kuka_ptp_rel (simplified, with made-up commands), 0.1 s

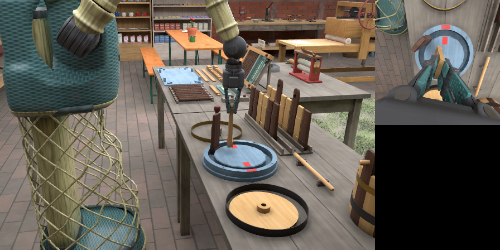R joints 142 0 -12 117 16 -26 -102, 646 -322 230, 0 0 -100, 98 -20 0, 13. Torso joints 724. Base. Camera 329 -1619 666, 10 93 -36, 99 -11 1

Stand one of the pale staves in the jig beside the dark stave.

PTP_REL {A1 0.96, A2 0.61, A3 -0.60, A4 2.31, A5 0.57, A6 1.33, A7 -0.33}
GRIP(0.0)
